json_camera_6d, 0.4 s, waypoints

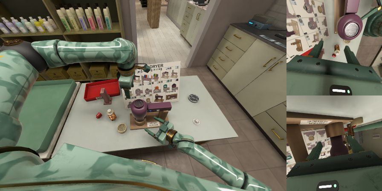R 49 173 579, -71 -26 65, -65 61 -46, 82. L -70 -26 500, -1 61 79, -13 78 -61, 69. Base. Head 12 52. Camera 642, 0 -61 -79
{"right": {"position": [0.049, 0.173, 0.579], "rotation": [0.276, 0.753, 0.598, -0.646, 0.606, -0.465], "gripper": 0.082}, "left": {"position": [-0.070, -0.026, 0.500], "rotation": [0.991, 0.109, -0.074, -0.131, 0.783, -0.608], "gripper": 0.069}, "base": [0.000, 0.000, 0.000], "head": [0.210, 0.908]}

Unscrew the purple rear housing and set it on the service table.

{"right": {"position": [0.049, 0.173, 0.579], "rotation": [0.276, 0.753, 0.598, -0.645, 0.606, -0.465], "gripper": 0.082}, "left": {"position": [-0.025, 0.010, 0.468], "rotation": [0.927, 0.297, -0.230, -0.376, 0.728, -0.573], "gripper": 0.069}, "base": [0.000, 0.000, 0.000], "head": [0.208, 0.907]}
